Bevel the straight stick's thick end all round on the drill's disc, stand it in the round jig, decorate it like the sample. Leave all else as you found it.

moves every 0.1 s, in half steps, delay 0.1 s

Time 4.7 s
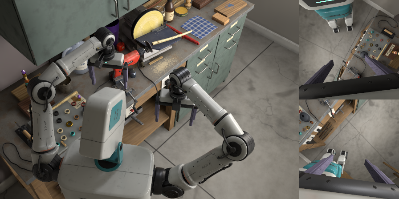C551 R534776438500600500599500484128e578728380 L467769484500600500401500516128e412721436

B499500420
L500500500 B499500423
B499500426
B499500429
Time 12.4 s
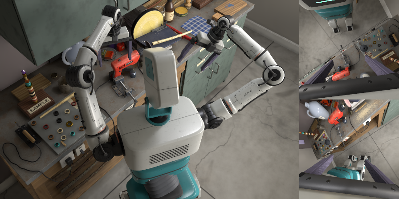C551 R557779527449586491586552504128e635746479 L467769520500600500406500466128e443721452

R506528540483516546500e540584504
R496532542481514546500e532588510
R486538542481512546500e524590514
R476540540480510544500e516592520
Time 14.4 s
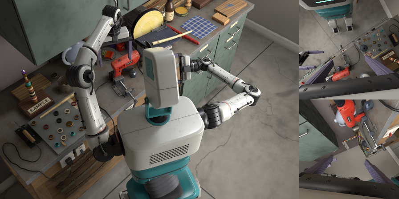C551 R518810543403500475513585449128e632808503 L467769520500600500406500466128e443721452

R500500500514500502460 L490518500502488502460e484502496
R500500500526500506460 L476538502504476504460e464506492
R500500500528500506460 L460558502506462504460e446514489
R500500502524500506460 L450572503510452506460e434522491
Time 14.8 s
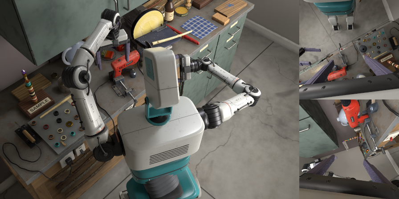C551 R518810543403500475510591460107e632808503 L464775520498600502411499455113e439722451

R500500500514500504460 L444586503512444506460e428528491
R500500500506500502460 L440592503514438506460e430530491
R500498500502500500460 L436596503516436504460e434536491
R500500500500500500460 L436596503516436502471e442536491
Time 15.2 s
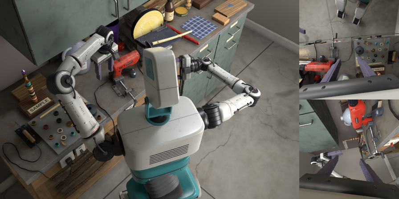C551 R518810543403500475508595469075e632809502 L451794521491599509439501421056e424727449

R500500500500500500480 L436596503518436502500e448536493
L438594503518436502500e450540495
L438594503520436500500e444554499
L432594503522436498500e440566499
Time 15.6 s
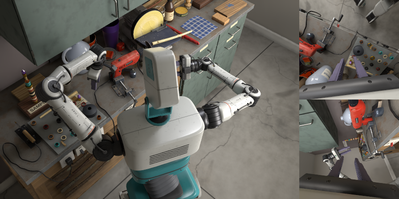C551 R518810543403500475508595469044e632809502 L437815522483597516482513402038e412736447

L424584505524438498500e440568491
L414572505524438496500e444566481
L402554505526438494500e444568467
L394540505526440494500e450564459
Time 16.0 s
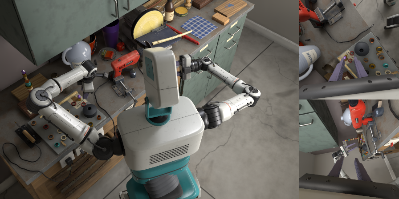C551 R518810543403500475508595469044e632809502 L420833523476594523529530409038e399750446

L400528503524448496500e458558460
L414520503522456496500e470546466
L438512501516468496500e482528474
L460508502510478498500
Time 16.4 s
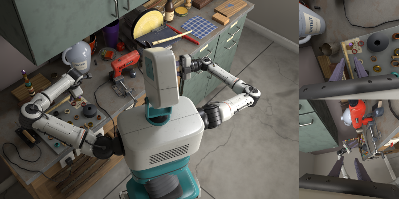C551 R518810543403500475508595469044e632809502 L399839523470591529561542432038e390763437

L478504502506488500500
L490502500
hold
L500500500500500500500
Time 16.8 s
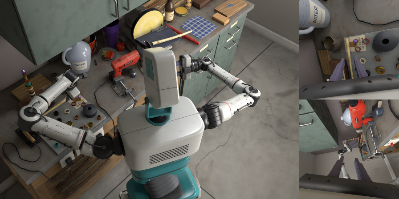C551 R518810543403500475508595469044e632809502 L395840523469590530566544439038e388765435

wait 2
L496514506494500494500
L490530510488500488500
L486542512484500484500
L486544514482500482500
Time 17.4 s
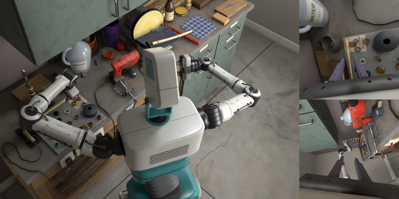C551 R518810543403500475508595469044e632809502 L394843525473593526568538437038e389766437

L488538512484500484500
L490530510488500486500
L492524508490500488500
L492524508492500490500
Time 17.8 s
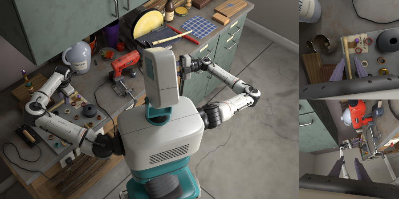C551 R518810543403500475508595469044e632809502 L391851527485598515572521433038e390770445

L492524508492500492500
L492520506492500492462
L496512504
hold
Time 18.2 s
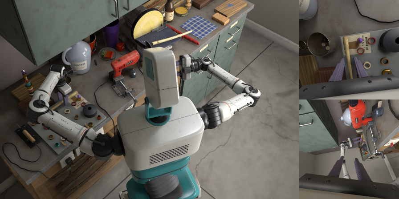C551 R518810543403500475508595469044e632809502 L389857529492599508573511432038e392773450

L500500500500500500500
hold
hold
L502498500
